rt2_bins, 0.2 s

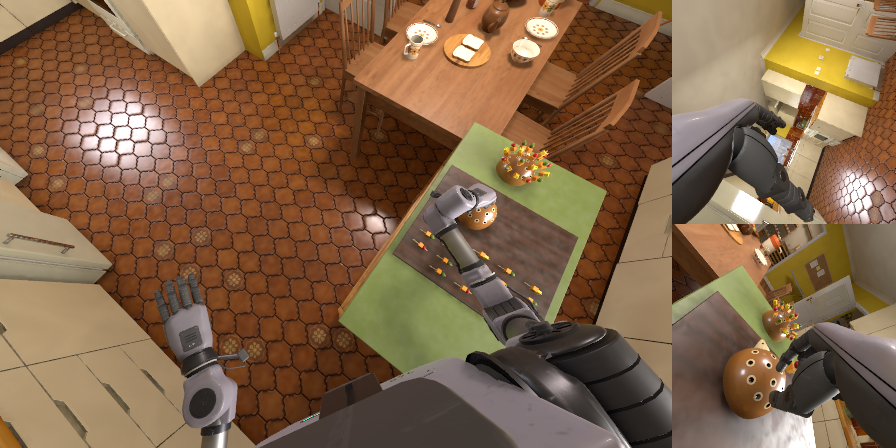R 325 -572 123, -29 -36 -89, 39 -89 23, 14, tips 15 26 125, 22 67 126, 5 44 74, -11 40 66, -27 37 59. L 331 315 261, 68 42 -61, -73 29 -62, 96, tips 15 12 123, 26 -105 124, 5 -106 125, -16 -106 122, -40 -102 103. Base. Camera 209 -18 840, 29 -11 -95, -35 -94 0

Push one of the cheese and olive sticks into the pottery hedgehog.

0 123 143 120 147 106 125 215 128 128 128 128 128 128 128 128 129 128 128 128 128 128 128 128 128 128 128 128 128 0 128 128 128 128 128 128 128 128 128 128 128 128 128 128 128 128 128 128
